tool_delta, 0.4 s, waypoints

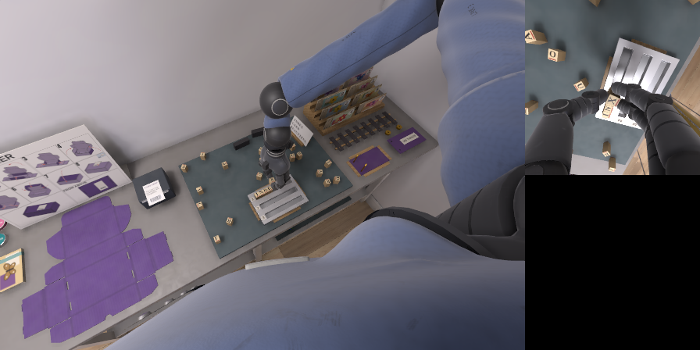R 38 794 430, -1 100 0, 68 0 -73, 8, tips 0 -18 176, 15 8 177, -15 17 178. Head -19 60. Camera 897, 0 87 49, 100 0 0

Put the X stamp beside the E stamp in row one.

R508507522500501485492t500503499m500496499 E500499
